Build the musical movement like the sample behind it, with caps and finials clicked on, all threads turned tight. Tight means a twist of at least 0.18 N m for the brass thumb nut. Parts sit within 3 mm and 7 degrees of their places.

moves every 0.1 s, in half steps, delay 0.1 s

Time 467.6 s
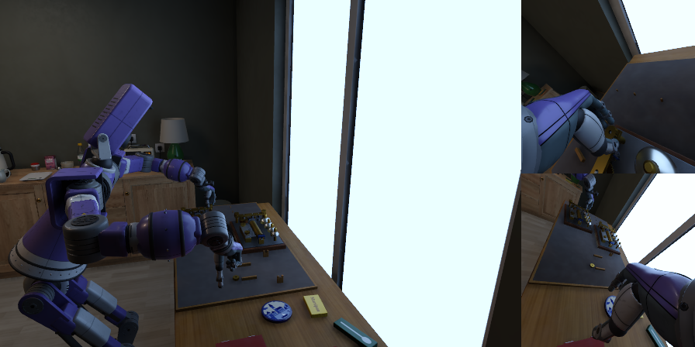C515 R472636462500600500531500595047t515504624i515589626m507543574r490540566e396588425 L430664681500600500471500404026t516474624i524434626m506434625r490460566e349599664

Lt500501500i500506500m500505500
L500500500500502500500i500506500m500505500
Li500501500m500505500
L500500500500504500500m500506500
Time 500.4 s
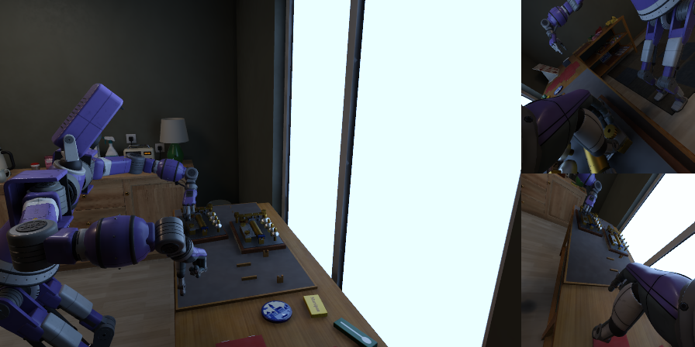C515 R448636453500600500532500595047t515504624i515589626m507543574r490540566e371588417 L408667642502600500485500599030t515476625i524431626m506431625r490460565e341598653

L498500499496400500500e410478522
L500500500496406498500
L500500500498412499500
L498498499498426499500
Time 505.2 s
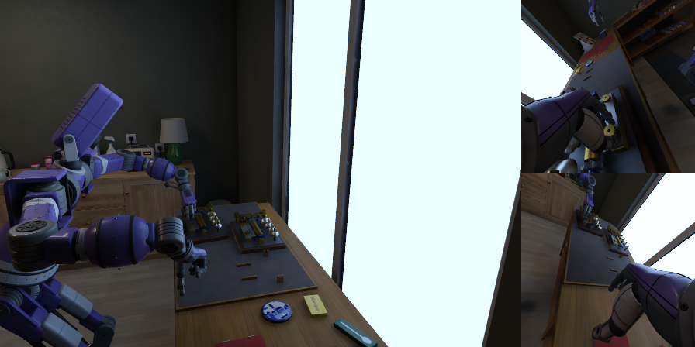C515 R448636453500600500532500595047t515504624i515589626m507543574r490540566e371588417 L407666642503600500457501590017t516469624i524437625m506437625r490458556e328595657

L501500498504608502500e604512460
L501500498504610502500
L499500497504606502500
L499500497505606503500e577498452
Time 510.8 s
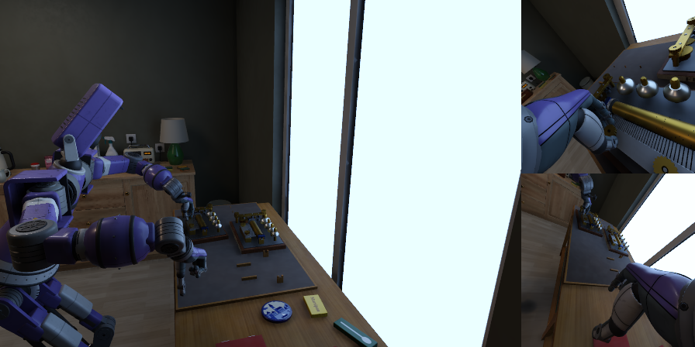C515 R448636453500600500532500595047t515504624i515589626m507543574r490540566e371588417 L407667642502600500468500405018t516470624i524436625m506437625r490459560e337598654

L500500500503606499500t500487496i499506498m500508497r500499497
L500500500503604499500
L500500500500594500500t499487496
L500500500500588500500r500499499e461482504
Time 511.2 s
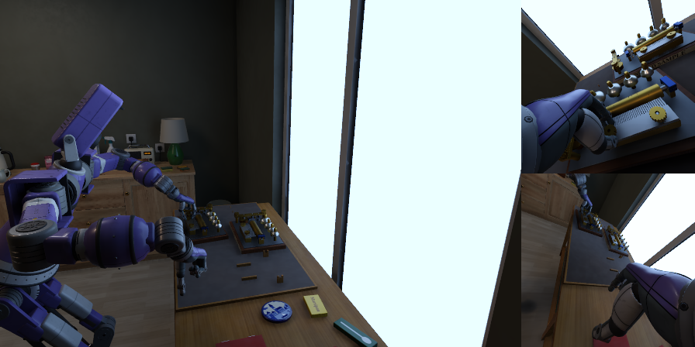C515 R448636453500600500532500595047t515504624i515589626m507543574r490540566e371588417 L407667642502600500411502455017t516469624i524437625m506437625r490459557e320594658

L501500498501578498500
L501500498501564498500
L502500501501558498500
L502500501503560499500
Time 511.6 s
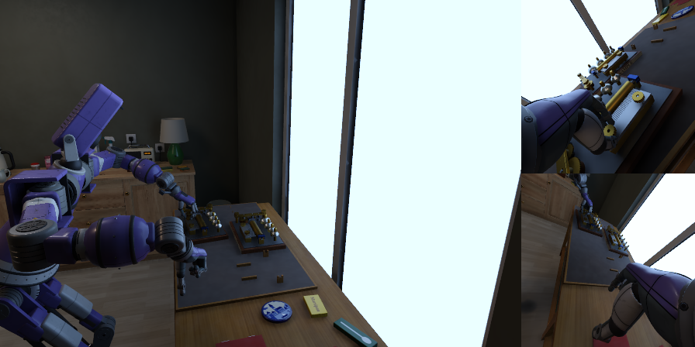C515 R448636453500600500532500595047t515504624i515589626m507543574r490540566e371588417 L407667642502600499400502508018t515469624i524437625m506437625r490458556e314591659

L501500498503558499500
L502500501502560501500
L502500501502562501500
L501500498502574501500
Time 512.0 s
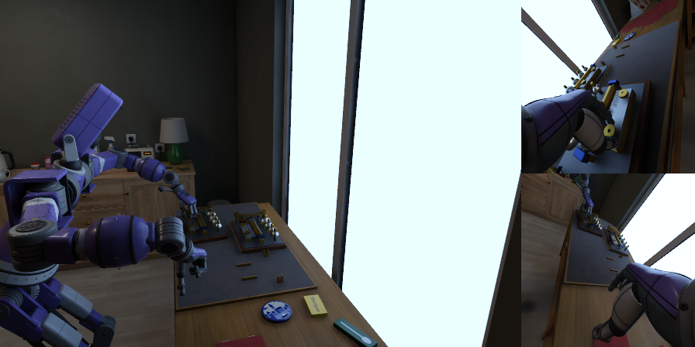C515 R448636453500600500532500595047t515504624i515589626m507543574r490540566e371588417 L407667642502600500413502550017t516470624i524437625m506437625r490458556e317592658

L501500498503590499500
L501500498501602498500
L501500498502606501500
L501500498504606502500e602512465
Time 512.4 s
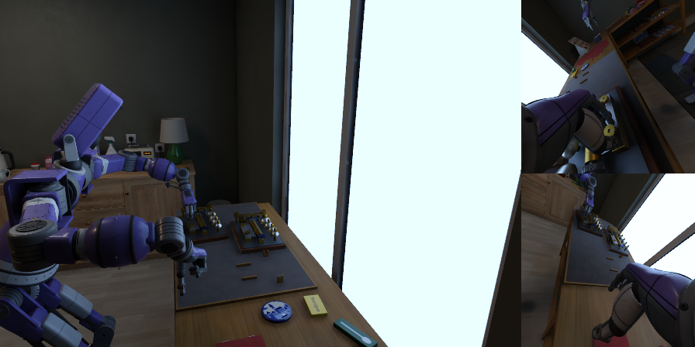C515 R448636453500600500532500595047t515504624i515589626m507543574r490540566e371588417 L407667642503600500464502593017t516470624i524437625m506437625r490458556e330596656

L501500498504604502500
L501500498504608502500
L499500497504608502500e587500450
L499500497504606500500t498487496i499505499r499499500
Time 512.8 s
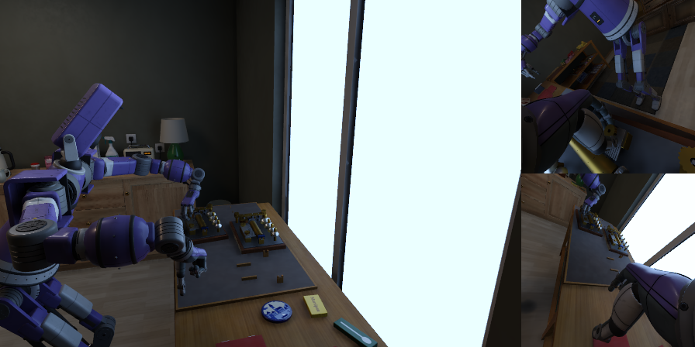C515 R448636453500600500532500595047t515504624i515589626m507543574r490540566e371587417 L408667642504600499541500591017t516470624i524437625m506438625r490458556e351598648

L499500497506606501500
L500500500505574503500
L500500500503534503500
hold
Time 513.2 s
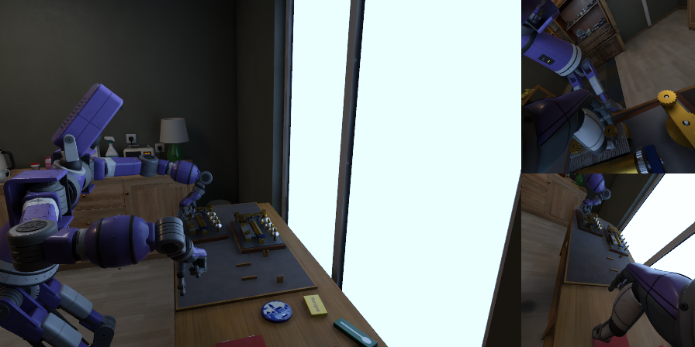C515 R448636453500600500532500595047t515504624i515589626m507543574r490540566e371588417 L408667642503600499587498550018t516470624i524437625m506438625r489457556e362598640

hold
Lt498491498i500503499m500504498
L498500499502498501500t500498500i500501500m500501500
L498500499500496500500t500501500i500499500m500499500
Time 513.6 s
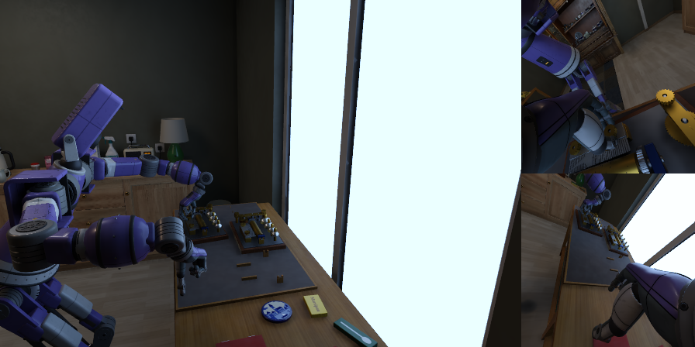C515 R448636453500600500532500595047t515504624i515589626m507543574r490540566e371588417 L408667642503600499587498549018t515470624i524437625m507437625r489457556e362598640

L500500500500494500500t500501500i500498500m500498500
L500500500500488500500t500501500i500497500m500498500
L500500500500476500500t500502500i500497500m500497500
L500500500498444499500t500503499i500497500m500497500e481498518
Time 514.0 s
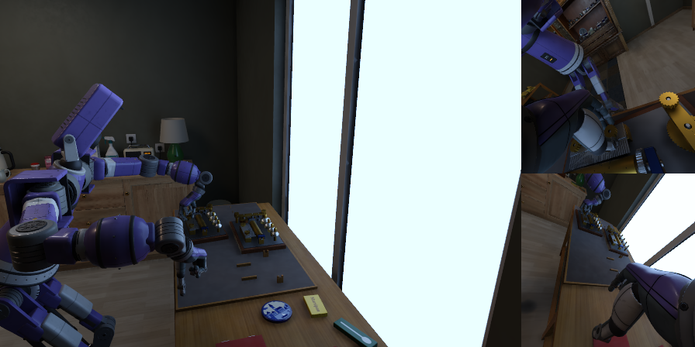C515 R448636453500600500532500595047t515504624i515589626m507543574r490540566e371588417 L408667642503600499583498556023t516473624i524434625m507435625r489457556e362598640

L500500500498414499500
L499500502497400501500t500501500m500497500r500501502
L499500502496394500500i500499500r501502506
L500500500496396498500r501503507e408490548
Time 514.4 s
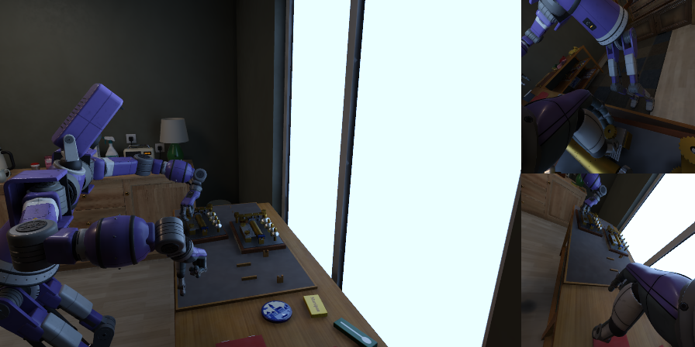C515 R448636453500600500532500595047t515504624i515589626m507543574r490540566e371588417 L408667642502600500533499594028t516475624i524432625m507432625r489457557e353598646

L499498502496392498500r501502507
L497498501496394500500t500501500
L498500499496396498500i500499500r500500503
L500500500496402498500
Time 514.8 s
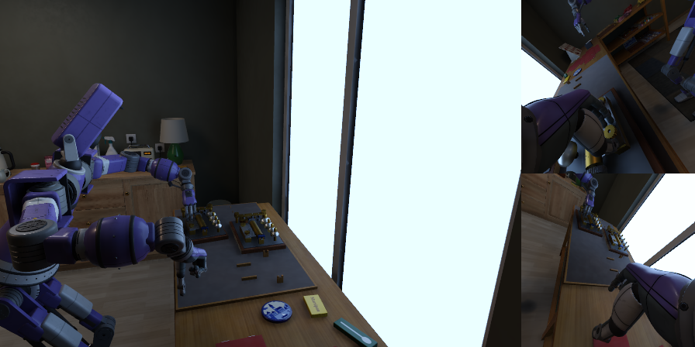C515 R448636453500600500532500595047t515504624i515589626m507543574r490540566e371587417 L407667642502600500455501589029t516475624i524431625m507431625r490460565e333596655

L500498500498412499500e435478512
L500500500498420499500
L501498498496430498500
L499500497496440498500
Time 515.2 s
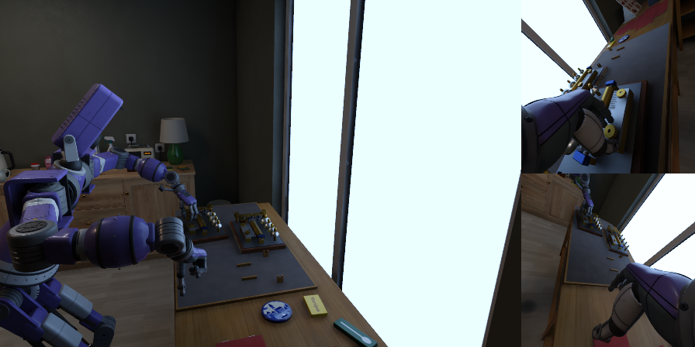C515 R448636453500600500532500595047t515504624i515589626m507543574r490540566e371588417 L407667642502600500411502545030t515476624i524431625m507431625r490460566e318593658

L499500497498442499500
L500500500497438501500
L500500500497436501500
L502500501498436499500
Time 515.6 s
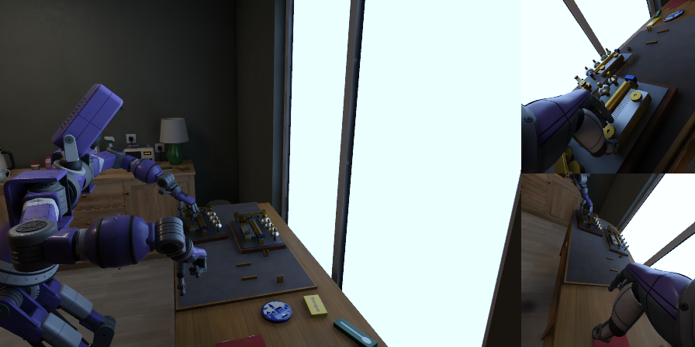C515 R448636453500600500532500595047t515504624i515589626m507543574r490540566e371588417 L407667641502600499400502502030t515476624i524431625m507431625r490460566e314592659

L502500501498426499500
L502500501498412499500
L502498501498400499500e561514493
L502498501497396501500
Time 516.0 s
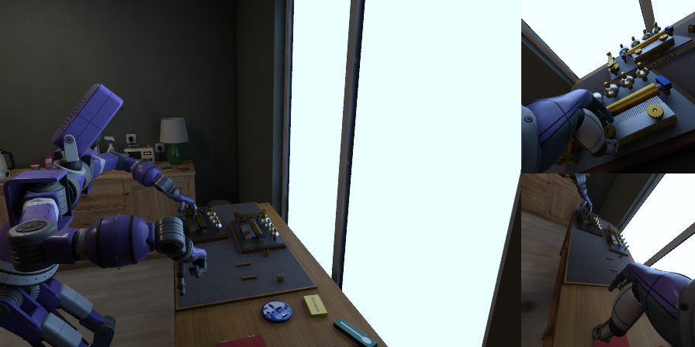C515 R448636453500600500532500595047t515504624i515589626m507543574r490540566e371588417 L407667641503600499416502445030t515476624i524431625m507431625r490460566e318594658

L501500503497392501500e591516480
L499502502499392502500
L500500500498394504500
L501502498497396503500e582518465
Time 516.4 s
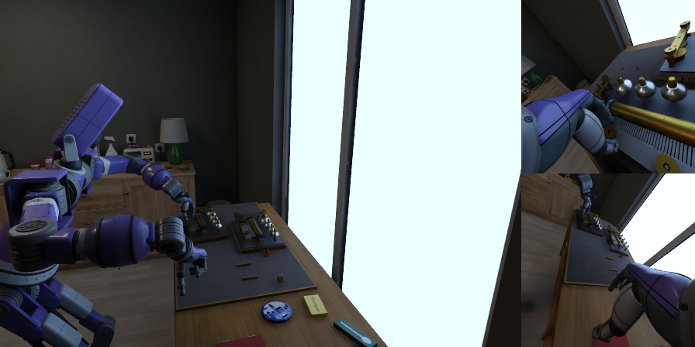C515 R448636453500600500532500595047t515504624i515589626m507543574r490540566e371588417 L408667642504600499482500402030t515476624i524431625m507431625r490460566e336598654

L500502500497396503500t500496500i500504500m500505500
L500500500497394503500
L499502497497420503500t499496500m500505500
L499500497499464502500t499496500i500504500m500505500
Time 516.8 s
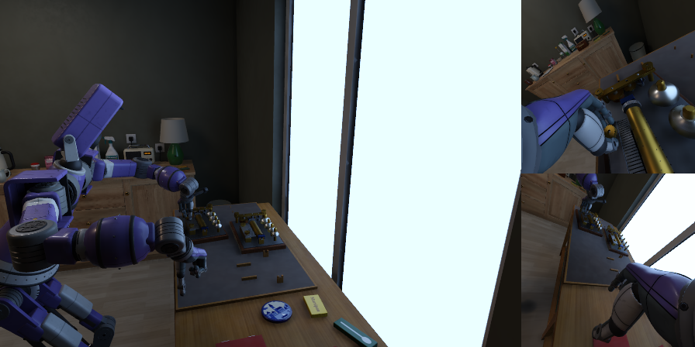C515 R448636453500600500532500595047t515504624i515589626m507543574r490540566e371588417 L408667642503600499556498417023t516473624i524434625m507435625r490460566e351602647

L500500500500494500500t500496500m500501500
L500500500500504500500t500501500i500504500
L500500500500510500500t500497499i499500500m500503499e498490504
L500500500500516500500t501492498i499502499m499506498r500500498
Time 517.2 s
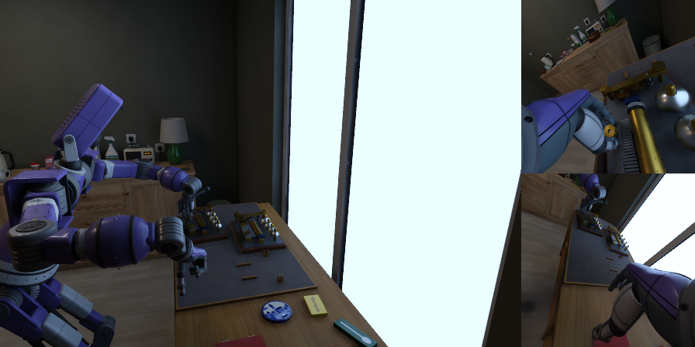C515 R448636453500600500532500595047t515504624i515589626m507543574r490540566e371588417 L407667642503600499561498421021t515472625i524436625m507436626r490460566e353604645

L500500500502538501500t501489497i499503499m499507498r500500497
L500500500503574499500
L500500500503598499500i499504499r500500497
L500500500503604499500t499490498r500500497e430476536
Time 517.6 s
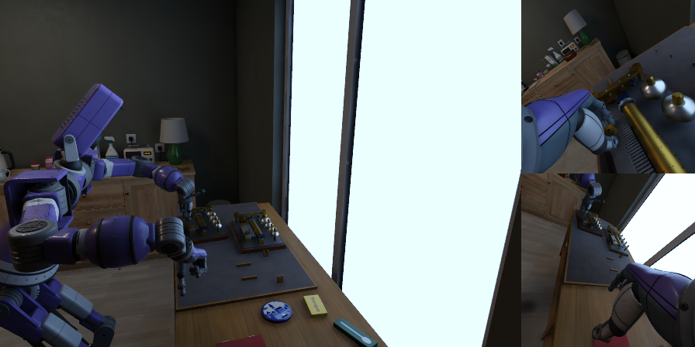C515 R448636453500600500532500595047t515504624i515589626m507543574r490540566e371588417 L407667642503600500524499403018t516470624i524436625m506437625r490460563e349601648

L502500501503604499500t499489497i499505498m500506497
L500500500503604499500t499487496i500506498m500507497r500500497
L500500500503602499500
L500500500503606499500t499487496r500499497
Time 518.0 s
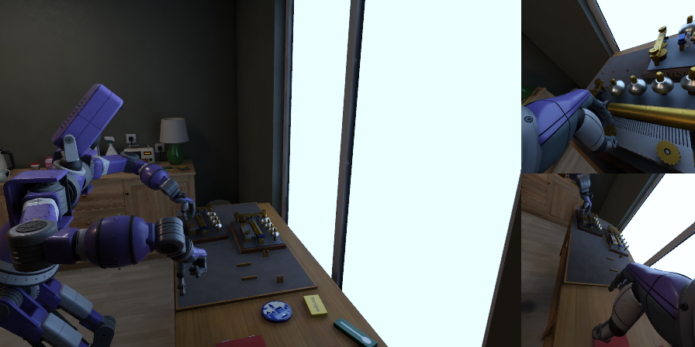C515 R448636453500600500532500595047t515504624i515589626m507543574r490540566e371588417 L407667642502600500448501415017t516470624i524437625m505438625r490460560e332597655

L500500500503600499500i499505499e426478512
L500500500500594500500
L500500500500586500500r500499499
L500500500501574498500
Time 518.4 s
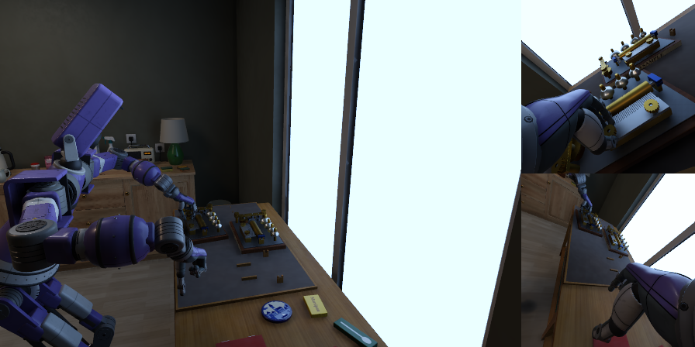C515 R448636453500600500532500595047t515504624i515589626m507543574r490540566e371588417 L407667642502600500404502472017t515469624i524437625m505437625r490459557e317593658

L500500500501564498500
L502500501502558501500r499499499e506490501
L502500501502558501500
L502500501503560499500
